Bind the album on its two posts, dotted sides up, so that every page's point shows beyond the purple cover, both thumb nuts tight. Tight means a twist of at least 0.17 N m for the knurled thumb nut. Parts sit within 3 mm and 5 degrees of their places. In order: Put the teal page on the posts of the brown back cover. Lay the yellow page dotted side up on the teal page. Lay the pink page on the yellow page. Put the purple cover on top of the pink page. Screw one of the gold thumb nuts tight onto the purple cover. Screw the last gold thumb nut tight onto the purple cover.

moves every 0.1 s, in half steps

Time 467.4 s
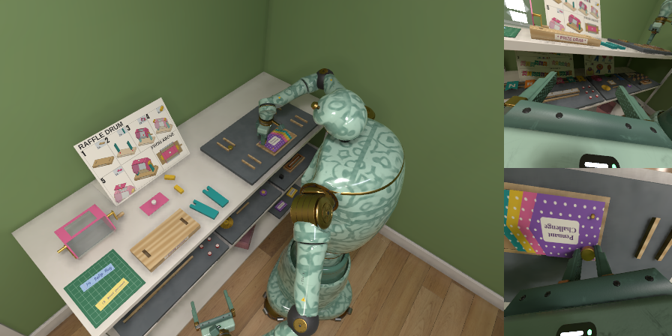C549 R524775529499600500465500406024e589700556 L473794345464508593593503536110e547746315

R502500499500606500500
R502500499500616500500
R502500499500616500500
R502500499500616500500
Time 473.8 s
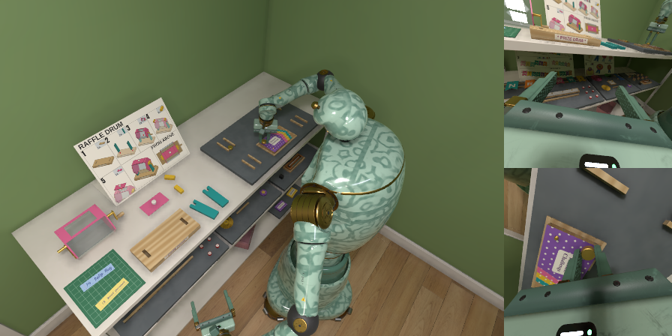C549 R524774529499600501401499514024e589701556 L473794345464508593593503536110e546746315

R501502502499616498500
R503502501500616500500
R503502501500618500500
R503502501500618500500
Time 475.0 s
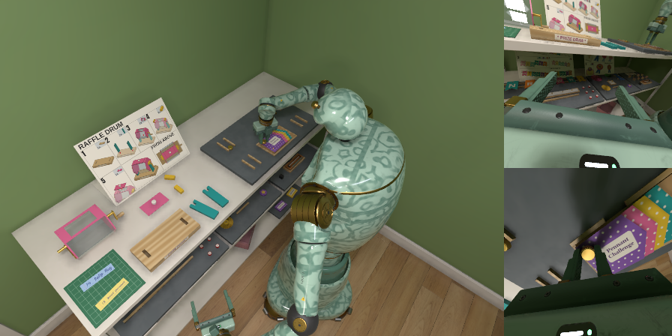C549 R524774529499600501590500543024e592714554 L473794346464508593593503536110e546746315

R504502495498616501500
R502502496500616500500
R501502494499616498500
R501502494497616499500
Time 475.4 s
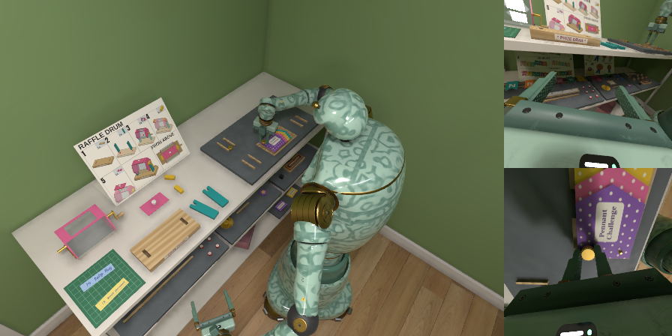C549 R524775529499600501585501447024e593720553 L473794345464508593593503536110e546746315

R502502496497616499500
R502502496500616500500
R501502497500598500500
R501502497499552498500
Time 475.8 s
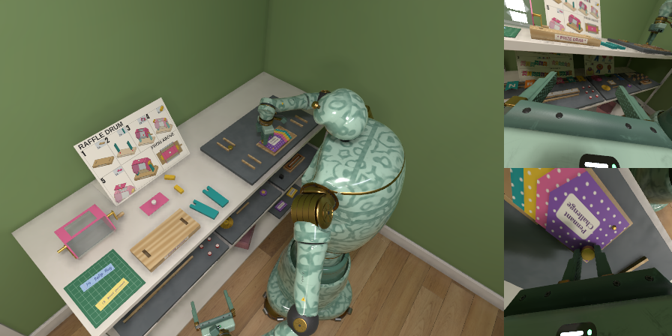C549 R525775529499600501524501403024e594725551 L473794345464508593593503536110e546746315

hold
hold
R501500497498450501512
R501500497498400501500
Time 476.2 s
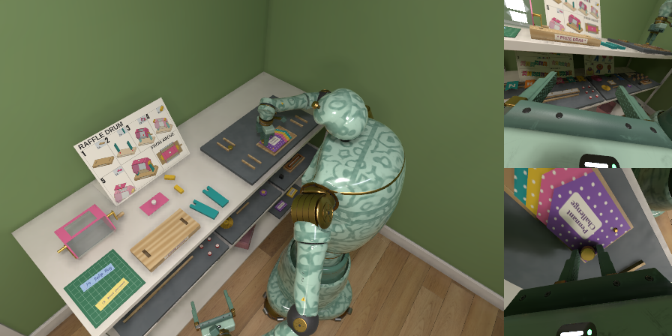C549 R525775529499600501546501411036e594725551 L473794345464508593593503536110e546746315

R499500498500384500500
R500498500500384500500
R501498502500384500500
R501498502498384501500
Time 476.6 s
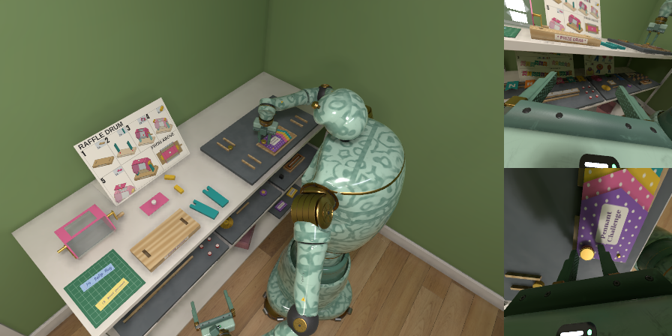C549 R525775529499600501598501480036e593719553 L473794345464508593593503536110e546746315

R500498500498384501500
R500500500500384500500
R500500500500384500500
R500498500500384500500
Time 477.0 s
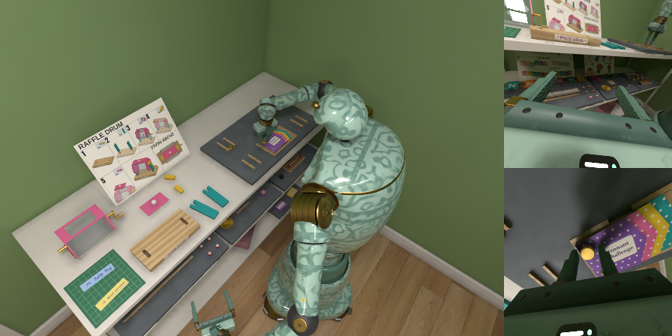C549 R524775529500600500577500563036e592714555 L473794345464508593593503536110e546746315

R500498500500384500500
R502498499500384500500
R500500500500384500500
R500500500498384501500
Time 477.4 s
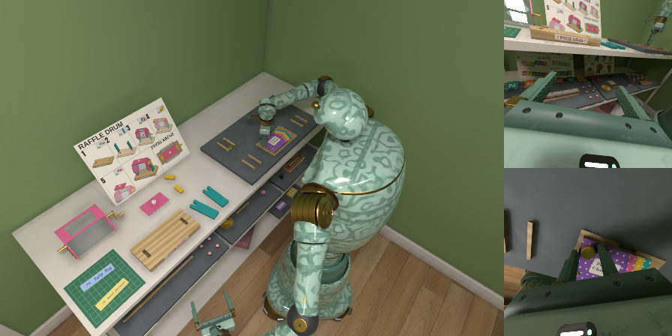C549 R524775529500600501500499600036e591709555 L473794345464508593593503536110e546746315

R500498500498384501500
R503498501500384500500
R502500499500384500500
R500500500500384500500
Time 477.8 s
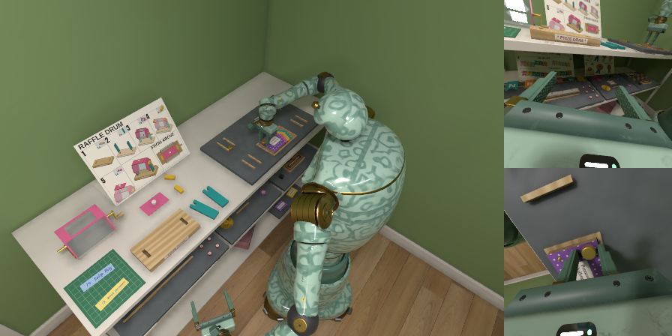C549 R525775529500600501422499563036e590704556 L473794345464508593593503536110e546746315

R500498500500384500500
R500498500500384500500
R500500500500384500500
R502500499500384500500
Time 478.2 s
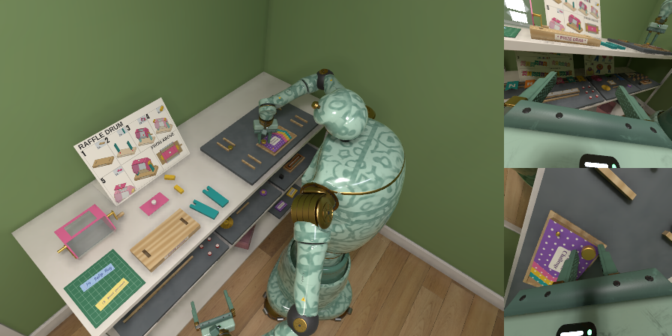C549 R524775529499600501402499479036e589700556 L473794345464508593593503536110e546746315

R500498500500384500500
R500498500500384500500
R501498502500384500500
R503498501500400500482
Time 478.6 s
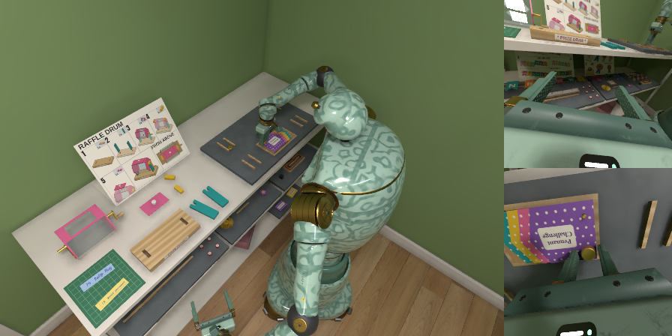C549 R525775529499600501453500412035e588696556 L473794345464508593593503536110e546746315

R502500499500482500500
R500500500499570498500
R500502500499610498500
R500502500500618500493
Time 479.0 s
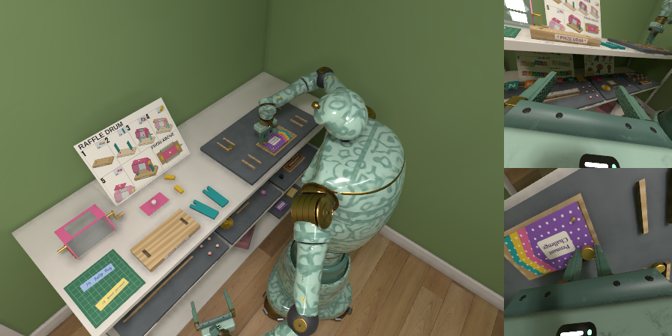C549 R524774529500600500417500444024e588698556 L473794345464508593593503536110e546746315

R502502499500616500504
R502502499500616500500
R502502499500618500500
R502502499500618500500
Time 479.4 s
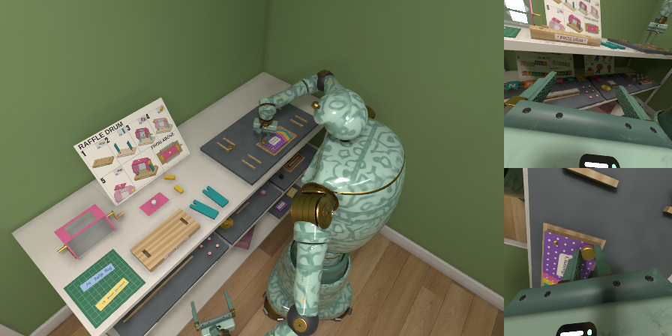C549 R524775529499600501404499529024e589702556 L473794345464508593593503536110e546746315

R502502499500616500500
R502502499500616500500
R502502499500616500500
R502502499500616500500
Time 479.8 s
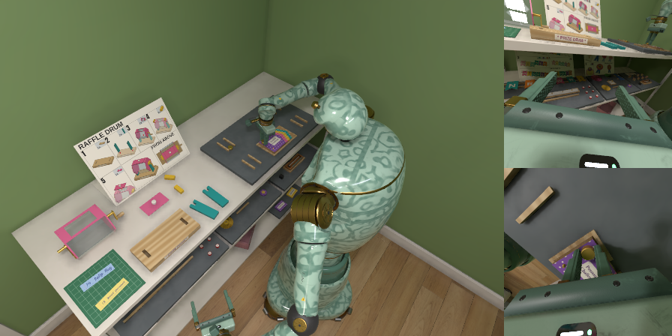C549 R524775529499600501452499588024e590706556 L473794345464508593593503536110e546746315

R503502498500618500500
R503502498500618500500
R503502498500616500500
R503502498499616498500
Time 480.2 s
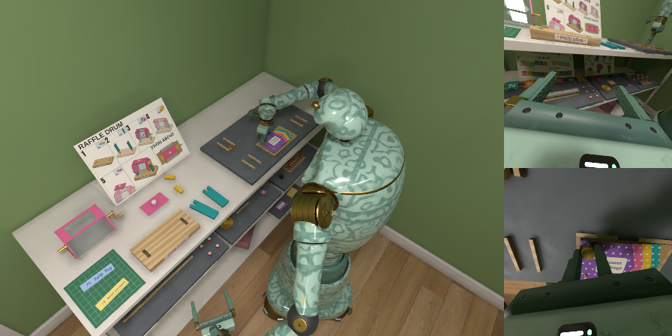C549 R524775529499600501548499588024e592711555 L473794345464508593593503536110e546746315

R503502498499616498500e503518498
R502502496500616500500
R502502496500616500500
R502502496497618499500
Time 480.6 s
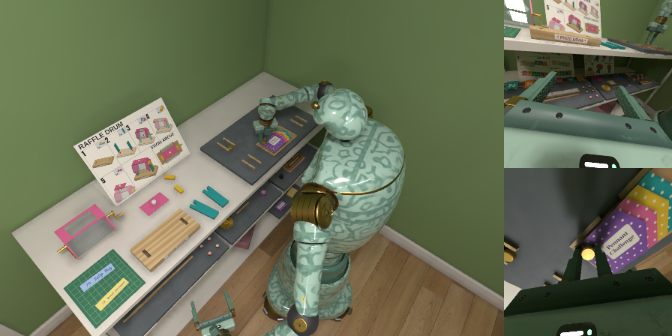C549 R524775529499600501598501518024e592715554 L473794345464508593593503536110e546746315

R502502496497618499500
R502502496500616500500
R502502496500616500500
R502502496500616500500
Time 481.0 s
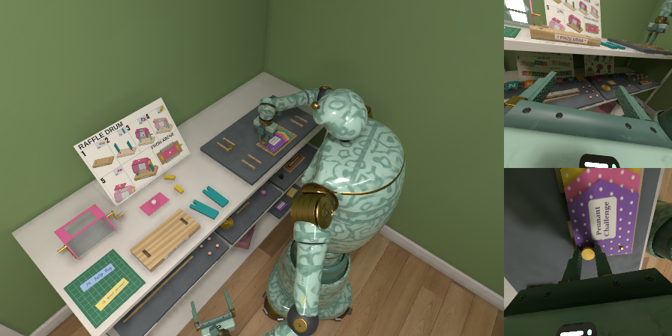C549 R524775529499600501575501434024e593721553 L473794345464508593593503536110e546746315

R502502496499616498500
R501502497498608501500
R501502497498568501500
hold
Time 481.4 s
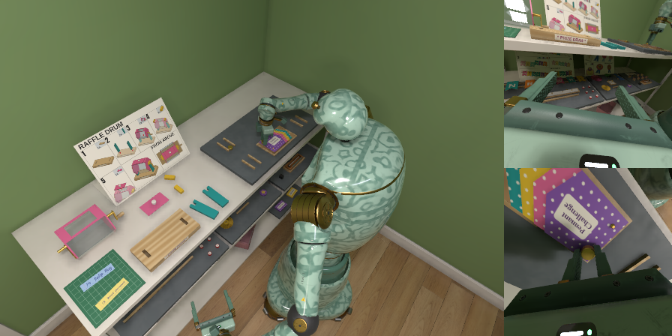C549 R525775529499600501522501402024e594726551 L473794345464508593593503536110e546746315

hold
hold
R501502497499450498512
R501502497499400498500
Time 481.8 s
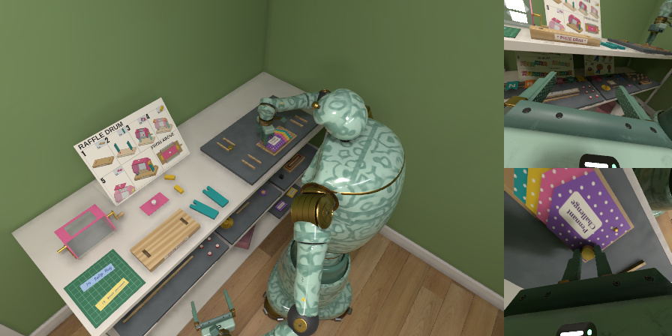C549 R524775529499600501536501407024e593725551 L473794345464508593593503536110e546746315

R501502497500384500500
R500498500498384501500
R501498502498384501500
R501498502500384500500
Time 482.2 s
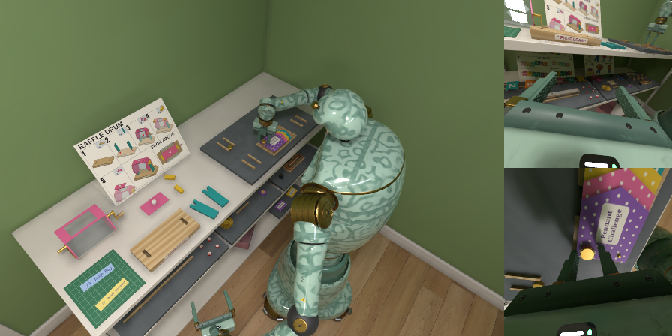C549 R525775529499600500598501480036e593719553 L473794345464508593593503536110e546746315

R500498500500384500500
R500498500500384500500
R500498500500384500500
R500498500498384501500
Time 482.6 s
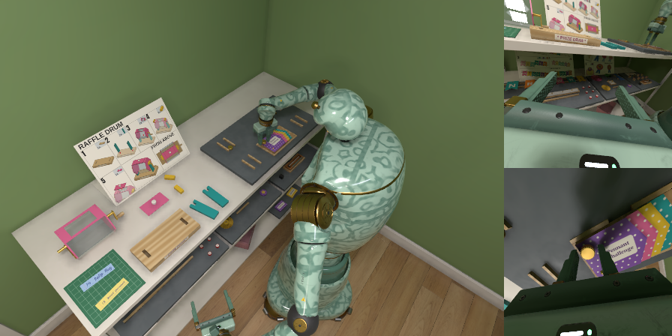C549 R524775529500600501577500563036e592714555 L473794345464508593593503536110e546746315

R500500500498384501500
R502500499500384500500
R502498499500384500500
R500498500500384500500
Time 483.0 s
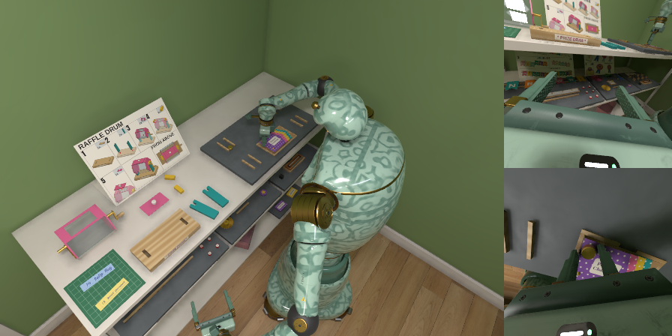C549 R525775529500600501500499600036e591709555 L473794345464508593593503536110e546746315

R501500502500384500500
R500500500498384501500
R500498500498384501500
R500498500500384500500
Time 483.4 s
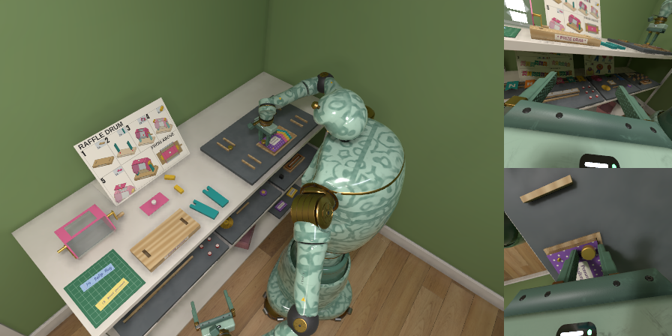C549 R524775529499600501422499563036e590705556 L473794345464508593593503536110e546746315

R502500499500384500500
R502500499500384500500
R501498502500382500500
R500498500500384500500
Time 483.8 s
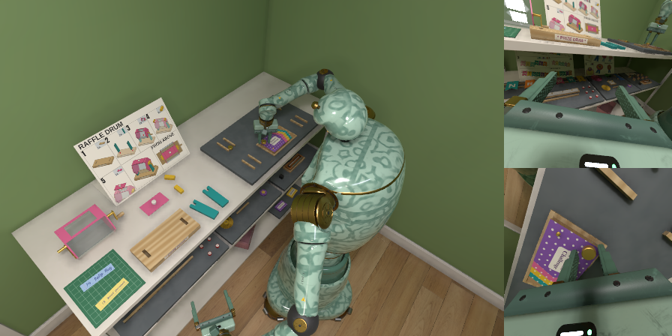C549 R525775529499600501401500489036e589700556 L473794345464508593593503536110e546746315

R500500500500384500500
R500500500500384500500
R501498502500384500500
R502498499500400500482
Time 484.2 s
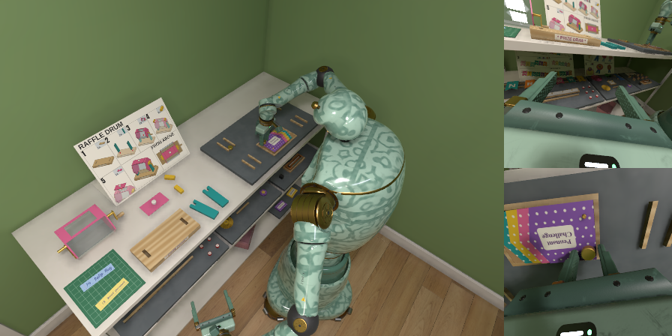C549 R525775529499600501454500411036e588697556 L473794345464508593593503536110e546746315

R502498499500482500500
R500500500499570498500
R500500500499610498500
R500500500500618500500
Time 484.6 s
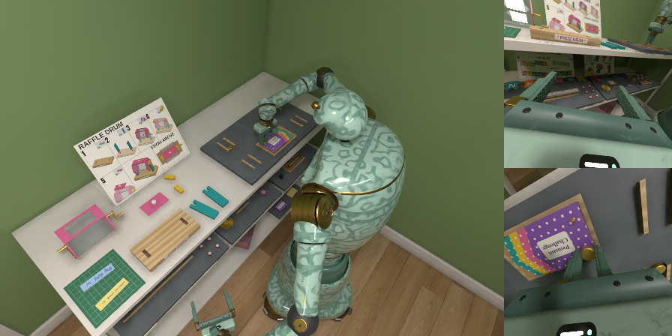C549 R524775529500600500417500444024e588698556 L473794345464508593593503536110e546746315

R500500500500618500493
R502502499500616500504
R502502499500616500500
R502502499500616500500
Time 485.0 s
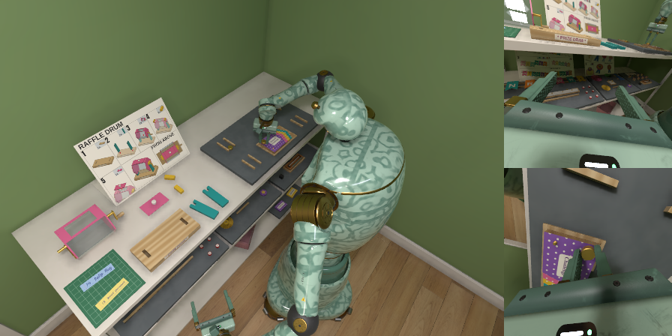C549 R524775529499600500404499529024e589702556 L473794345464508593593503536110e546746315

R503502501500616500500
R503502501500616500500
R503502501500616500500e504514499
R502502499500616500500
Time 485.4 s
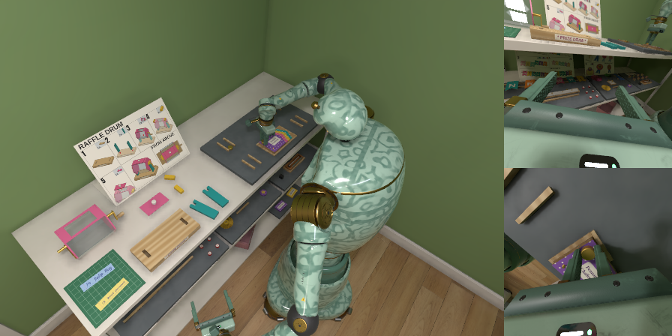C549 R524775529499600501462499593024e590706556 L473794345464508593593503536110e546746315

R503502498499616498500
R503502498499618498500
R503502498500618500500
R503502498500616500500
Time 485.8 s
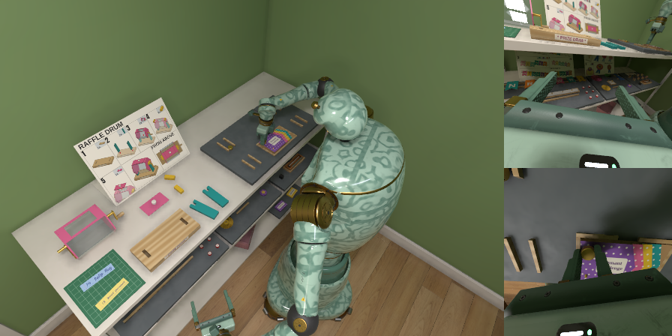C549 R524775529499600501549500587024e591710555 L473794345464508593593503536110e546746315

R503502498499616498500
R502502496499616498500
R502502496499616498500
R502502496500616500500
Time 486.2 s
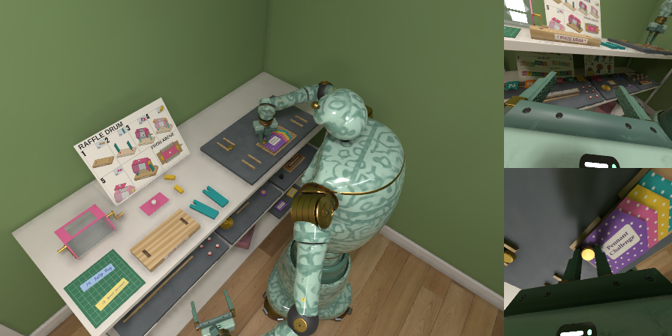C549 R524775529499600501599500517024e592715554 L473794345464508593593503536110e546746315

R502502496500616500500
R502502496498616501500
R502502496498616501500
R502502496500616500500
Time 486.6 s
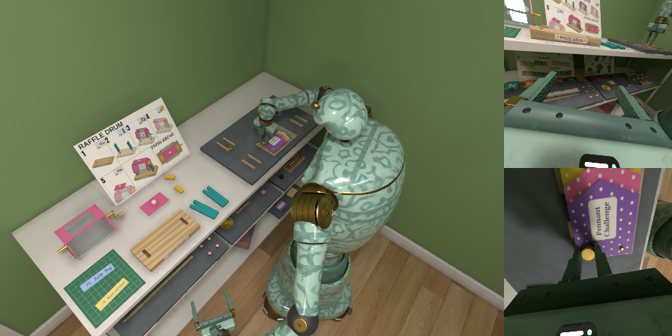C549 R525775529499600501575501434024e593721553 L473794345464508593593503536110e546746315

R501502494499616498500
R499502496498608501500
R501502497498566501500
R501502497500522500500
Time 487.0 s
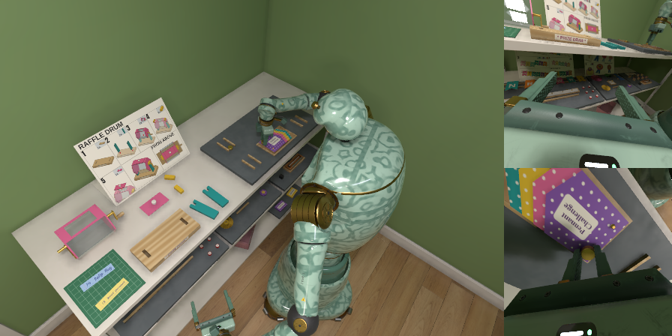C549 R525775529499600501522501402024e594726551 L473794345464508593593503536110e546746315

hold
hold
R500500500500500500500
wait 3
R502500499499448498512
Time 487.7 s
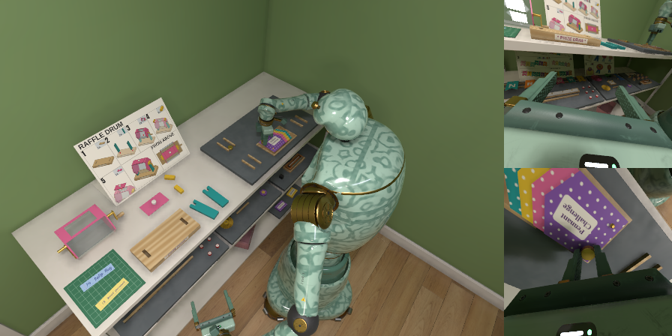C549 R525775529499600501526501404026e594726551 L473794345464508593593503536110e546746315

R501500497499400498500
R499500498500384500500
R500500500498384501500
R501498502498384501500
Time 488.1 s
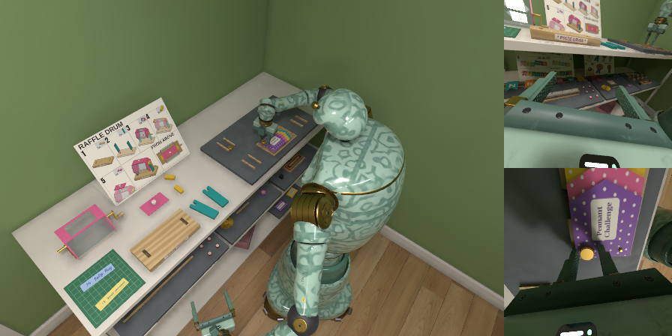C549 R524775529500600500591500459036e593720553 L473794345464508593593503536110e546746315

R501498502501384502500
R500498500501384502500
R500498500500384500500
R500498500500384500500
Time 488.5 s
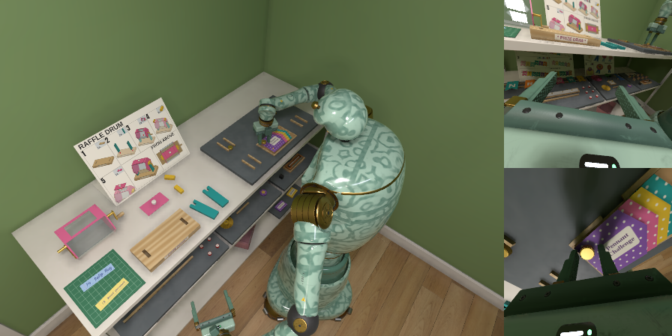C549 R524775529499600501589500545036e592715554 L473794345464508593593503536110e546746315

R500498500500384500500
R500498500500384500500
R500500500500384500500
R500500500500384500500
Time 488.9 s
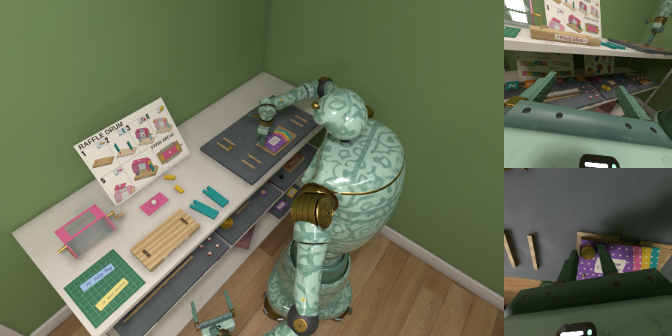C549 R524775529499600501521499598036e591710555 L473794345464508593593503536110e546746315

R502498499500384500500
R502498499500384500500
R501500502499384498500
R500500500499384498500
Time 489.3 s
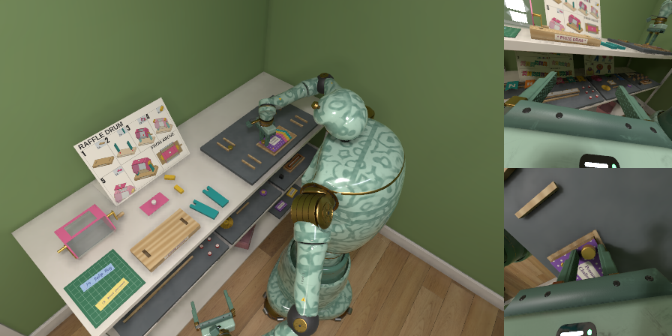C549 R525775529500600501438499578036e590706556 L473794345464508593593503536110e546746315

R500498500498384501500
R502498499498384501500
R502498499500400500482
R500500500500478500500
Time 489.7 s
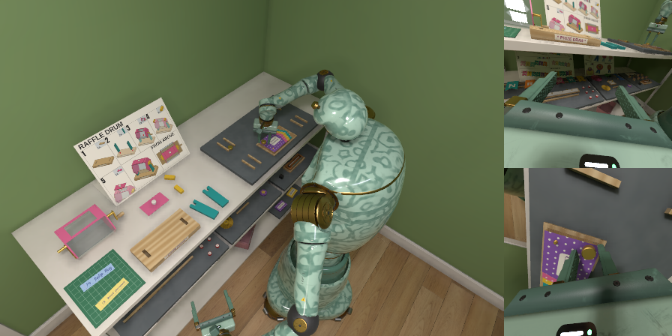C549 R524775529499600501401499515024e589702556 L473794345464508593593503536110e546746315

R500500500500564500500
R502500499500602500500
R502502499500610500500
R502502499500610500493
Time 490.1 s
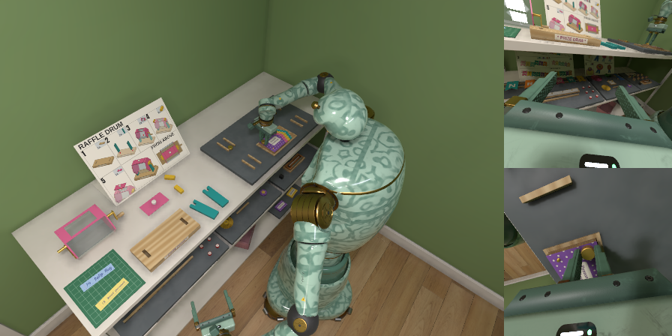C549 R524775529499600501437499578024e590705556 L473794345464508593593503536110e546746315

R502502499500610500504
R502502499500610500500
R503502498500610500500
R503502498500610500500
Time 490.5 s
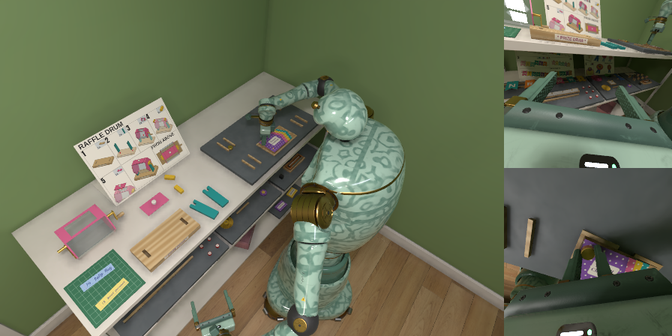C549 R524775529499600501515499599024e591709555 L473794345464508593593503536110e546746315

R503502498499610498500
R503502498499610498500
R503502498500610500500
R503502498500610500500
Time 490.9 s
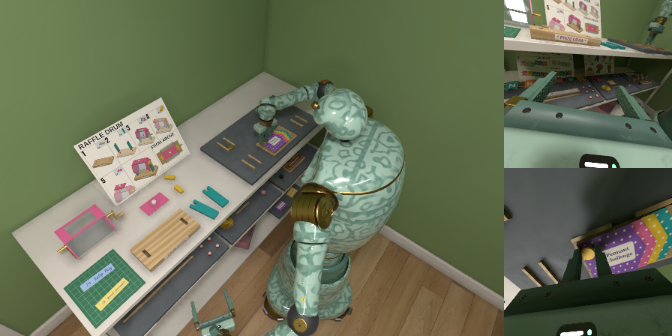C549 R524775529499600501583500556024e592713555 L473794345464508593593503536110e546746315

R503502498500610500500
R503502498499610498500
R502502496497604499490
R502502499500580500500
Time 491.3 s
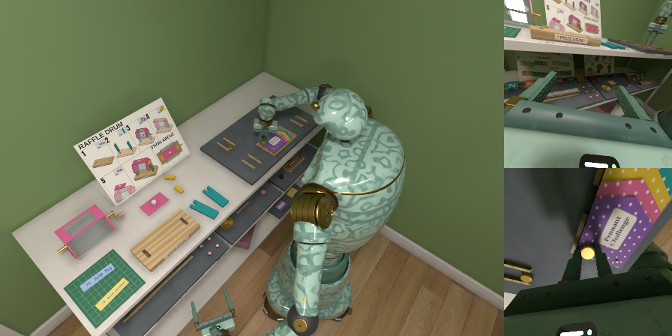C549 R524775529499600500598501482025e593718554 L473794345464508593593503536110e546746315

R503502501500552500500
R503502501500540500500
R503502501499538498500
R502500499499536498500
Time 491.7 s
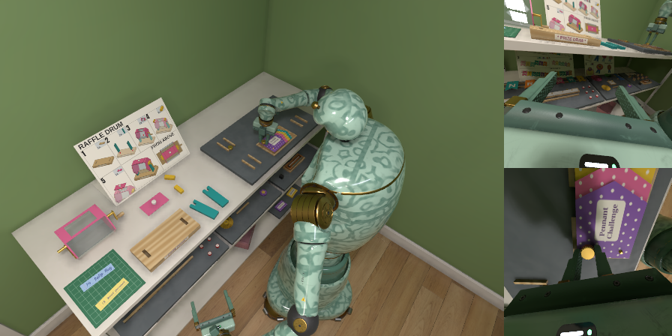C549 R524775529499600500589501454024e593721553 L473794345464508593593503536110e546746315

R503500501500534500500
R503500501502522499500
hold
hold
